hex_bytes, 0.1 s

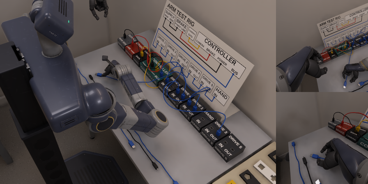R -172 1074 1104, -64 75 19, 29 1 96, 15, tips 15 26 125, 15 68 125, 6 43 74, -10 41 66, -22 39 60. L -179 805 1227, 18 94 -29, -85 0 -53, 15, tips 16 -26 124, 15 -68 125, 6 -43 74, -10 -40 66, -21 -39 60. Base. Camera 1117, 0 74 67, 100 0 0

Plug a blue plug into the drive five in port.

7FD7FB7FD800800800D8E800800800800800800800800800800800800800800800800800800800800800D9A800800800800800800800800800800800800800800800800800800
